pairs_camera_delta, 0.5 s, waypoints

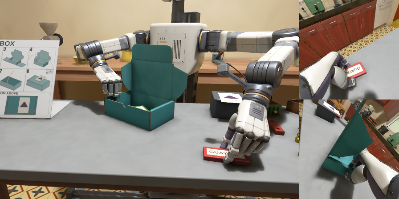R -132 4 773, 7 97 23, 69 12 -71, 0, tips 16 35 124, 16 53 126, 7 45 63, -10 43 56, -22 41 51. L 185 129 488, -36 86 36, 22 -30 93, 26, tips 15 -17 124, 14 -73 125, 7 -44 68, -10 -40 60, -21 -40 54. Base. Camera 287, 1 -95 -31

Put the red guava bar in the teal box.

R: position x=-1 y=+5 z=+1 rotation rx=+0.3 ry=+0.0 rz=+0.0 thumb thumb_x=+4 thumb_y=+21 thumb_z=-8 index index_x=+4 index_y=-23 index_z=-10 middle middle_x=+0 middle_y=+0 middle_z=+0 ring ring_x=+0 ring_y=+0 ring_z=+0 little little_x=+0 little_y=+0 little_z=+0 | L: position x=-27 y=-50 z=+14 rotation rx=+1.1 ry=+8.7 rz=+1.4 grip=-15 thumb thumb_x=+1 thumb_y=-15 thumb_z=-3 index index_x=+2 index_y=+15 index_z=-3 middle middle_x=+0 middle_y=+0 middle_z=-4 ring ring_x=+0 ring_y=+0 ring_z=-3 little little_x=+0 little_y=+0 little_z=-3 | base forward=+0 left=+0 turn_left=+0.0
